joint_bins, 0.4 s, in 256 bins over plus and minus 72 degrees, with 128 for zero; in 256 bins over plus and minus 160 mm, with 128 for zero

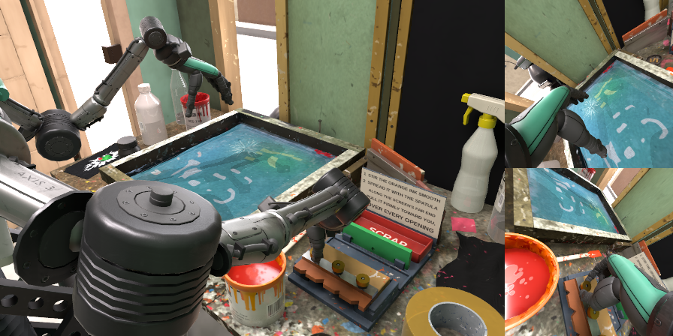R joints 70 66 -86 85 112 -42 -53, 513 -302 79, -1 0 -100, 57 82 0, 8, tips 17 31 124, 15 62 125, 7 45 63, -11 43 56, -22 42 51. L joints 38 7 -18 107 5 -99 20, 555 125 234, 0 0 -100, -100 0 0, 96, tips 15 12 123, 21 -106 124, 4 -106 125, -13 -107 122, -28 -104 102. Torso joints 260. Base. Camera 118 -705 597, 48 72 -51, 81 -58 -7

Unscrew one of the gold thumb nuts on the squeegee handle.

131 97 137 81 135 65 47 0 127 128 128 128 127 128 128 128 128 128 128 128 128 128 128 128 128 128 128 128 128 128 255 128 128 128 128 128 128 128 128 128 128 128 128 128 128 128 128 128 128 128
